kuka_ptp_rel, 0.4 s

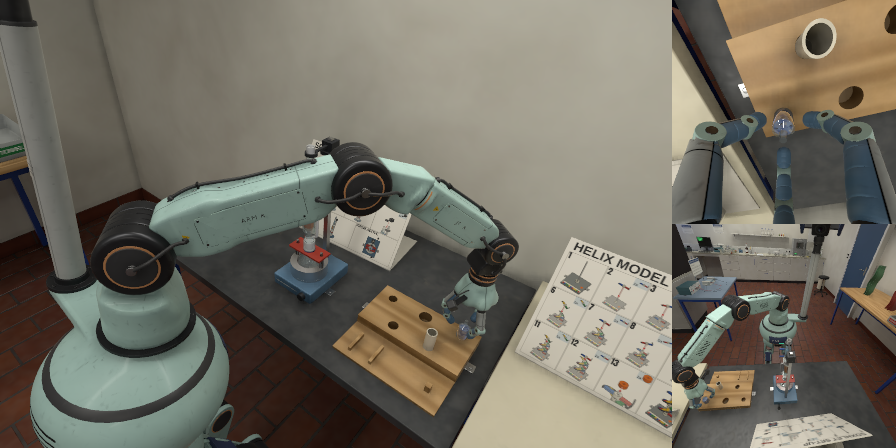R joints 36 63 55 6 55 -87, 519 -392 802, 0 0 -100, 66 75 0, 49, tips 0 -31 147, 28 16 146, -28 16 147. Torso joints 277. Base. Camera -209 -571 1551, 63 52 -58, 67 -74 5

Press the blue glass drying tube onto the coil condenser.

PTP_REL {A1 -0.12, A2 1.72, A3 -1.14, A4 0.00, A5 -0.42, A6 0.07}
GRIP(9.8)
SET_thumb({thumb_x 0.0, thumb_y 7.5, thumb_z 0.0})
SET_index({index_x -10.1, index_y -5.5, index_z 0.1})
SET_middle({middle_x 6.1, middle_y -3.7, middle_z 0.1})
